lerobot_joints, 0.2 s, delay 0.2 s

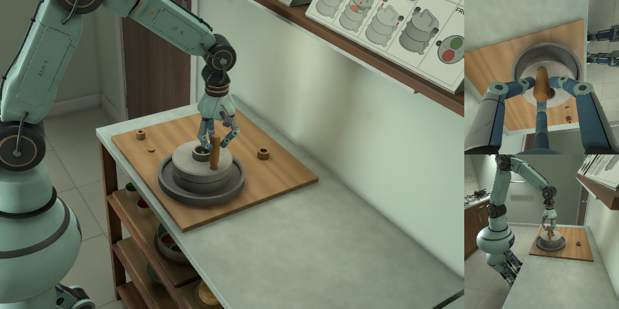R joints 19 14 106 3 53 -152, 427 -145 1038, 1 -1 -100, -66 75 -1, 26, tips 0 -21 146, 19 11 146, -18 11 147. Torso joints 283. Base. Camera -262 -1056 1803, 52 63 -57, 80 -60 6
{"j1.pos": 18.7, "j2.pos": 13.9, "j3.pos": 105.6, "j4.pos": 2.7, "j5.pos": 52.7, "j6.pos": -151.7, "grip.pos": 19, "thumb_x.pos": 0.0, "thumb_y.pos": -20.5, "thumb_z.pos": 145.6, "index_x.pos": 18.6, "index_y.pos": 11.1, "index_z.pos": 146.1, "middle_x.pos": -18.4, "middle_y.pos": 10.7, "middle_z.pos": 146.6, "t1.pos": 282.6, "forward.pos": 0.0, "left.pos": 0.0, "turn_left.pos": 0.0}

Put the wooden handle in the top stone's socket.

{"j1.pos": 25.4, "j2.pos": 6.9, "j3.pos": 105.6, "j4.pos": 3.5, "j5.pos": 59.9, "j6.pos": -158.5, "grip.pos": 49, "thumb_x.pos": 0.0, "thumb_y.pos": -42.5, "thumb_z.pos": 146.6, "index_x.pos": 37.4, "index_y.pos": 21.2, "index_z.pos": 147.1, "middle_x.pos": -37.5, "middle_y.pos": 21.8, "middle_z.pos": 146.7, "t1.pos": 282.6, "forward.pos": 0.0, "left.pos": 0.0, "turn_left.pos": 0.0}
